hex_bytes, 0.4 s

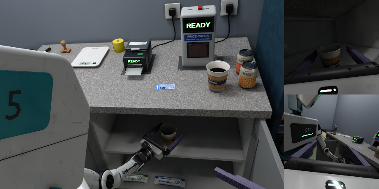R 66 488 263, -74 7 66, 66 -5 75, 128. L 29 942 887, 70 0 72, 72 0 -70, 128. Camera 1553, -8 61 79, 99 13 0

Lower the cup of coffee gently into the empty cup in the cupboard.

80080080080080080000094987050C7A57FA80D000
